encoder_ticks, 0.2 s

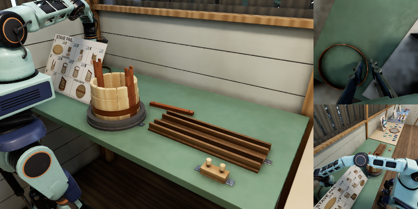R joints -16 81 42 41 -45 69 -93, 624 336 56, -1 -1 -100, -68 -73 1, 26. Torso joints 435. Base. Camera -306 -837 545, 71 54 -45, 60 -80 -1
1866,2968,2525,2519,1534,2832,992,26,435,0,0,2048

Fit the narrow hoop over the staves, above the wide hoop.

1868,2964,2524,2527,1532,2826,995,26,435,0,0,2048
